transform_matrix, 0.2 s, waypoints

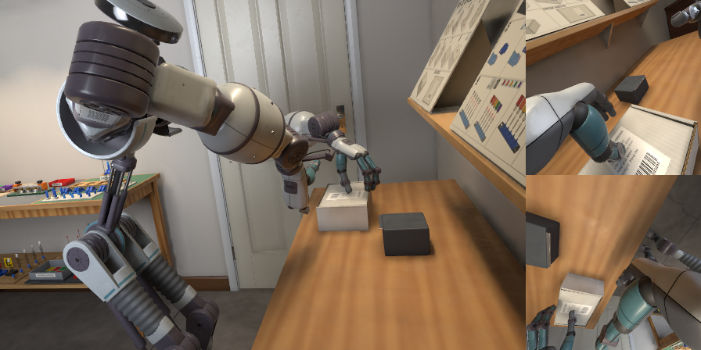R 546 -35 174, 16 97 -20, -30 -15 -94, 80, tips 21 -11 153, 21 125 154, 9 54 93. L 669 164 112, 11 -21 -97, -78 59 -22, 61, tips 21 -17 153, 30 -99 155, 6 -99 154. Base. Camera 706 -1168 495, -24 94 -23, 97 22 -13
right matrix: 0.941 -0.298 0.158 0.546 -0.209 -0.146 0.967 -0.035 -0.265 -0.943 -0.200 0.174; gripper: 0.080; thumb: 0.021 -0.011 0.153; index: 0.021 0.125 0.154; middle: 0.009 0.054 0.093
left matrix: -0.616 -0.779 0.115 0.669 -0.782 0.587 -0.210 0.164 0.096 -0.219 -0.971 0.112; gripper: 0.061; thumb: 0.021 -0.017 0.153; index: 0.030 -0.099 0.155; middle: 0.006 -0.099 0.154
base: 0.000 0.000 0.000

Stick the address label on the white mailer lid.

right matrix: 0.942 -0.298 0.158 0.546 -0.208 -0.145 0.967 -0.036 -0.265 -0.944 -0.199 0.174; gripper: 0.082; thumb: 0.021 -0.012 0.153; index: 0.021 0.128 0.154
left matrix: -0.617 -0.778 0.116 0.656 -0.781 0.587 -0.212 0.164 0.097 -0.221 -0.970 0.112; gripper: 0.062
